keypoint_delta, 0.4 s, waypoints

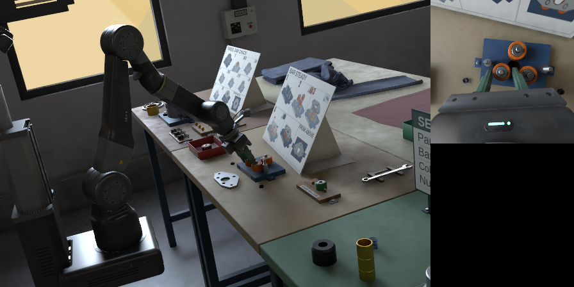R 5 660 1668, 38 90 23, 51 0 -86, 44. Base. Camera 697, -6 33 94, 99 17 0

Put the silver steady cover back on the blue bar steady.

R499463499478501533522499466 B500500500
